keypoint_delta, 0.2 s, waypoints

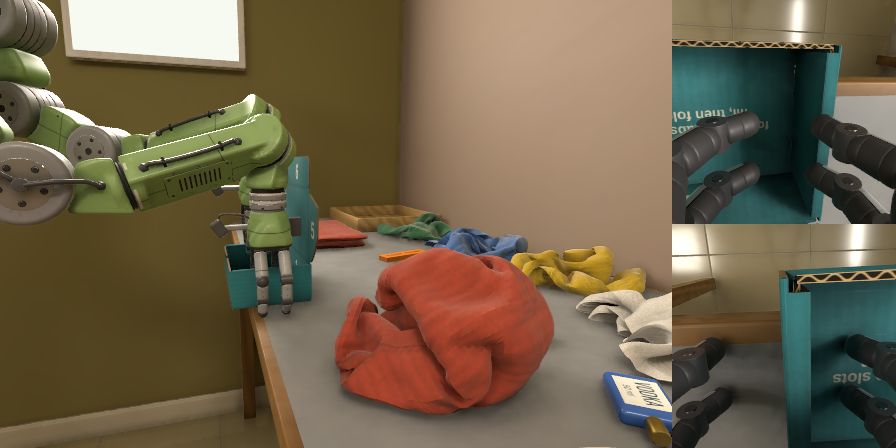R -110 225 636, 0 100 3, -29 -3 96, 74, tips 19 -44 147, 18 46 147, -18 45 147, -18 -43 147. L -166 168 813, -6 97 21, -30 -22 93, 31, tips 18 24 145, 18 -23 146, -18 -24 146, -18 23 146. Base. Camera 241, 0 16 99, 100 0 0

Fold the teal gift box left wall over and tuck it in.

R502489503497498503502501487t500504500i500495500m500495500r500505500 L496515502502502492499498500t500498501i500505499m500505499r500496499 B500500500
